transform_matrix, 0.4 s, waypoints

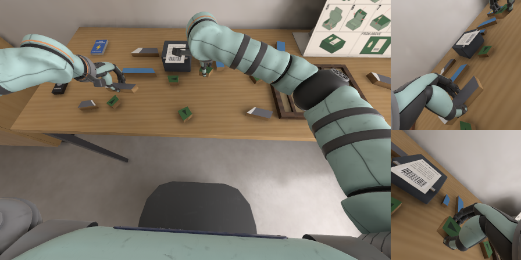R 607 -13 876, 0 0 -100, 96 -28 0, 29, tips 13 19 104, 20 61 105, 6 61 105. L 518 300 878, 1 -1 -100, -99 11 -1, 21, tips 13 -23 104, 20 -57 105, 5 -56 105. Base. Camera 192 6 1240, 41 3 -91, 5 -100 -1
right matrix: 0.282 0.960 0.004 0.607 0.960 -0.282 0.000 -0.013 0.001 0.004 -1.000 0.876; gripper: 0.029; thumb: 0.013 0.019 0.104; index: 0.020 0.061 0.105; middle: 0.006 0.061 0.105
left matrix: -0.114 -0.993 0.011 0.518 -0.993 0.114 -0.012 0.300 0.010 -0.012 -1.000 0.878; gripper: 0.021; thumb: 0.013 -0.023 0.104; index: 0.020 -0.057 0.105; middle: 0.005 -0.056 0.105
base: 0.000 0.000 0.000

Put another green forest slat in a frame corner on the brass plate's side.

right matrix: -0.022 1.000 0.003 0.577 1.000 0.022 0.000 -0.064 0.000 0.003 -1.000 0.877; gripper: 0.015; thumb: 0.014 0.034 0.101; index: 0.019 0.052 0.104; middle: 0.005 0.053 0.103
left matrix: -0.385 -0.923 0.014 0.510 -0.923 0.385 -0.026 0.233 0.018 -0.023 -1.000 0.879; gripper: 0.006; thumb: 0.014 -0.036 0.100; index: 0.019 -0.050 0.103; middle: 0.005 -0.049 0.103
base: 0.000 0.001 0.000
